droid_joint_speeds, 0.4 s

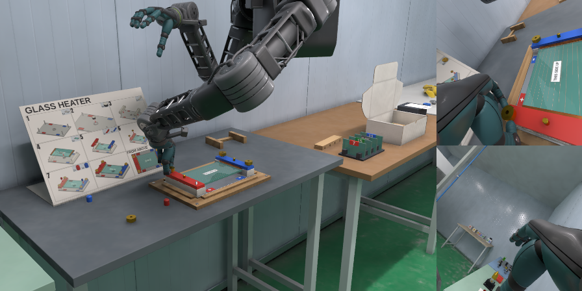R joints 10 6 -27 141 28 -64 -6, 419 41 449, 46 54 -70, 44 54 71, 96, tips 15 -12 123, 21 106 124, 4 106 125, -13 107 122. L joints 54 38 -92 94 92 -47 -62, 385 54 49, -1 2 -100, 28 96 1, 14, tips 17 -26 106, 17 -67 108, 7 -43 69, -10 -41 62. Torso joints 525. Base. Camera 528 1296 546, -22 -92 -31, -97 23 0

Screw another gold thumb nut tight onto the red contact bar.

[0.00, 0.00, 0.00, 0.00, 0.00, 0.00, 0.00, 0.00, 0.000, 0.000, 0.000, 0.000, 0.000, 0.000, 0.000, 0.000, 0.000, 0.000, 0.000, 0.000, -0.73, 0.21, 0.61, 0.48, -1.81, 0.17, 2.31, 0.85, 0.000, 0.000, 0.000, 0.000, 0.000, 0.000, 0.000, 0.000, 0.004, 0.000, 0.001, 0.007, 0.000, 0.000, 0.000, 0.000]
